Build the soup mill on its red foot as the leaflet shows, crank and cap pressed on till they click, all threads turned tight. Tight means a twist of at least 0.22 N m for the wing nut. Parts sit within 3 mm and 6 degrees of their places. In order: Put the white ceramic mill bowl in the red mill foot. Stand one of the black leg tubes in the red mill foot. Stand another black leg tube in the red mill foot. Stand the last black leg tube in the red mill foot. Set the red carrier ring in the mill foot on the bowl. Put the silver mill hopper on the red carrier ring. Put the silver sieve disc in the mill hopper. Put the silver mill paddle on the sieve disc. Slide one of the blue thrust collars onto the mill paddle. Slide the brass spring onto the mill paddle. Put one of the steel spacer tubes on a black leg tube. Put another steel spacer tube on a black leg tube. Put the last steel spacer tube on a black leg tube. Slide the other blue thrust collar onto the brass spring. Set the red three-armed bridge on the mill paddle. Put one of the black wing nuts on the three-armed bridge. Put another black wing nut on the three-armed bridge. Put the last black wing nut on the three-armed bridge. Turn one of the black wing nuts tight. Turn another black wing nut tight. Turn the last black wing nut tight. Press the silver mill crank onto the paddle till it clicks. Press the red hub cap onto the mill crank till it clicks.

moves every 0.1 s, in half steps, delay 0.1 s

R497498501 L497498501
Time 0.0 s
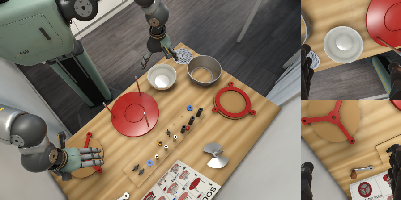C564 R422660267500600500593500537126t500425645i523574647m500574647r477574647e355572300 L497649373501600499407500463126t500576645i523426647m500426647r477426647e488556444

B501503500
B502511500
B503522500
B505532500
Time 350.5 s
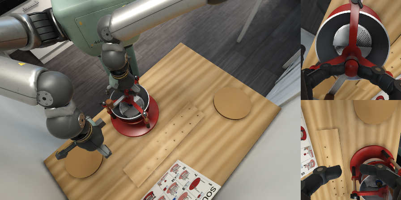C564 R445642282500600500431500572026t500477629i523603629m500521631r477602629e378550311 L461653336495600500595505469015t500518629i523419644m500485631r477423645e533557357

hold
hold
L503498505500500500500
L501498503
hold
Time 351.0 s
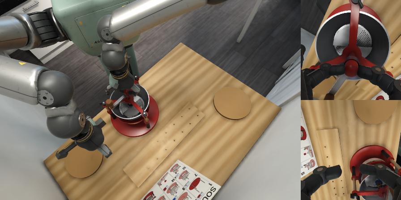C564 R446642282500600500431500572026t500477629i523603629m500521631r477602629e378550311 L461653336495600500595505469015t500518628i523419644m500485630r477423645e532557357

hold
hold
hold
L501498503
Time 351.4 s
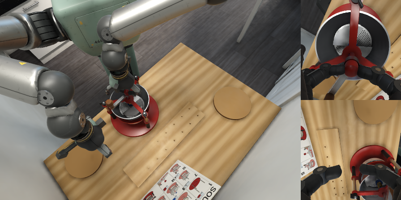C564 R446642282500600500431500572026t500477629i523603629m500521631r477602629e378550311 L461653335495600500595505469015t500518628i523419644m500485630r477423645e532557357

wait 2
Lt500480487m500532474
Lt500490495m500518490
Lt500501500m500501500
Lm500500501
Lm500499500
Lt500500499
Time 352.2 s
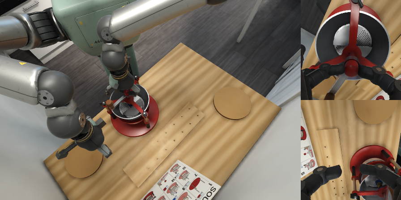C564 R446642282500600500431500572026t500477629i523603629m500521631r477602629e378550311 L461653335495600501595505469019t500520629i523419644m500483632r477423645e532557357

Lt500501499m500499499
Lt500505499i500497499m500495499r500497499
Lt500508500i500488493m500492499r500488493
Lt500506500i500485490r500486492
Lt500503501m500497500r500486492
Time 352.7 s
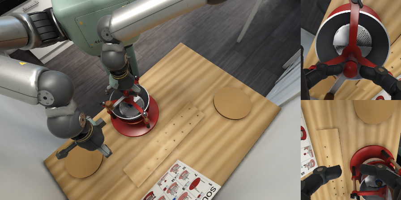C564 R446642282500600500431500572026t500477629i523603629m500521631r477602629e378550311 L461653335495600501595505469027t500523628i523414642m500479631r477419643e532557357

Lt500500501r500486490
Li500495496r500489492
L501482504
L501454504r500496497
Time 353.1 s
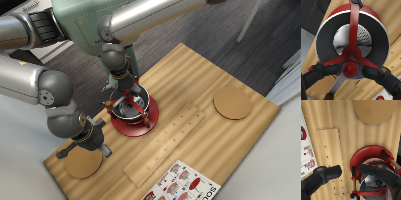C564 R446642282500600500431500572026t500477629i523603629m500521631r477602629e378550311 L461653335495600501595505469033t500526629i523405636m500476631r477402632e532557357

L499430502i500496497
L499418502i500496497
L499422504i500496497
L499436504i500496496e497468529
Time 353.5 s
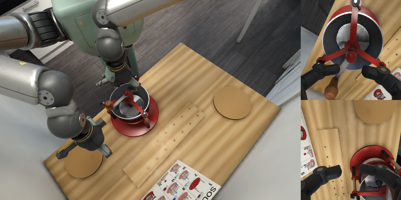C564 R446642282500600500431500572026t500477629i523603629m500521631r477602629e378550311 L461640336495600500595505469032t500526629i523401633m500476631r477397629e533551362

L499458502
L499482502
hold
hold
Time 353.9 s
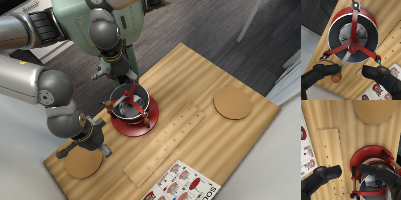C564 R446642282500600500431500572026t500477629i523603629m500521631r477602629e378551311 L461630336495600500595505469032t500526629i523398629m500476631r477397629e532546366

hold
L501500504500502500500
L503500505
L503500503
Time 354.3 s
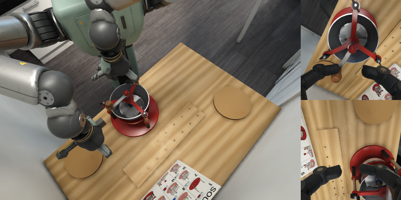C564 R446642282500600500431500572026t500477629i523603629m500521631r477602629e378550311 L461630336495600501595505469032t500526629i523397629m500476631r477397629e533546366

hold
hold
hold
hold
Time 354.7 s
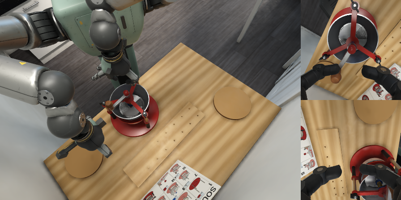C564 R446642282500600500431500572026t500477629i523603629m500521631r477602629e378550311 L462631336495600501595505469032t500526629i523397629m500476631r477397629e533546366

hold
hold
hold
hold
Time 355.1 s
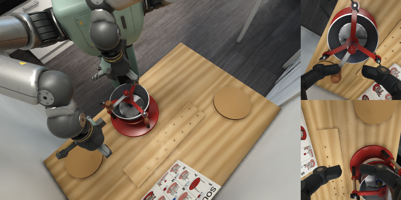C564 R446642282500600500431500572026t500477629i523603629m500521631r477602629e378550311 L462631336495600501595505469032t500526629i523397629m500476631r477397629e533546366

hold
hold
hold
hold
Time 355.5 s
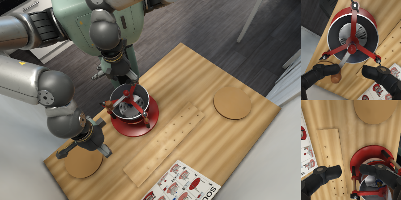C564 R446642282500600500431500572026t500477629i523603629m500521631r477602629e378550311 L462631336495600501595505469032t500526629i523397629m500476631r477397629e533546366

done
